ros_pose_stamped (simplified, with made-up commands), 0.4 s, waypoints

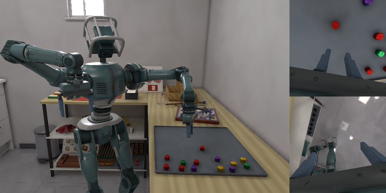R 383 -291 292, 0 0 -100, 0 -100 0, 110. L 532 255 97, 8 4 -100, 49 -87 0, 36. Base. Camera 1216 -552 583, -78 57 -26, 59 81 1
right_pose: {position: {x: 0.3826, y: -0.2907, z: 0.2918}, orientation: {x: 1.000, y: 0.000, z: 0.000, w: 0.000}}
right_gripper: {position: 0.1100}
left_pose: {position: {x: 0.5323, y: 0.2549, z: 0.0969}, orientation: {x: -0.967, y: -0.251, z: -0.045, w: 0.011}}
left_gripper: {position: 0.0359}
base: {forward: 0.0000, left: 0.0000, turn_left: 0.000}

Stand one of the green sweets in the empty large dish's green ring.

right_pose: {position: {x: 0.3825, y: -0.2909, z: 0.2914}, orientation: {x: 1.000, y: 0.000, z: 0.000, w: 0.000}}
left_pose: {position: {x: 0.6092, y: 0.1354, z: 0.0779}, orientation: {x: -0.972, y: -0.236, z: -0.006, w: -0.002}}
base: {forward: 0.0000, left: -0.0001, turn_left: 0.000}
